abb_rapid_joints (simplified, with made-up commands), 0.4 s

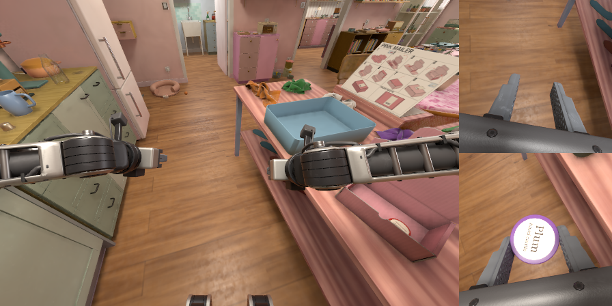R joints 88 49 -105 138 39 -82 -84, 403 -150 959, 60 0 -80, 0 -100 0, 54. L joints 83 68 -98 136 36 -69 -103, 437 224 979, 68 -3 -74, -5 -100 -1, 40. Torso joints 441. Base. Head 0 45. Camera 121 1 1317, 71 0 -71, 0 -100 0
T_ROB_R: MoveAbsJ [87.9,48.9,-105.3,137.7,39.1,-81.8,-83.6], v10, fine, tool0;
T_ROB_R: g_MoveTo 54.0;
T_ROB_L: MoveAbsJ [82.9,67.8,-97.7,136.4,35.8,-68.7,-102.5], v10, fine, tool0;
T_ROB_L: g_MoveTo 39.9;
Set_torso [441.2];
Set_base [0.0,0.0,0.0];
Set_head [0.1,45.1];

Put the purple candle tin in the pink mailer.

T_ROB_R: MoveAbsJ [87.9,49.0,-105.3,137.7,39.1,-81.7,-83.6], v300, fine, tool0;
T_ROB_R: g_MoveTo 44.0;
T_ROB_L: MoveAbsJ [82.9,67.5,-97.7,136.4,35.8,-68.9,-102.3], v300, fine, tool0;
Set_base [34.2,-2.9,-11.3];
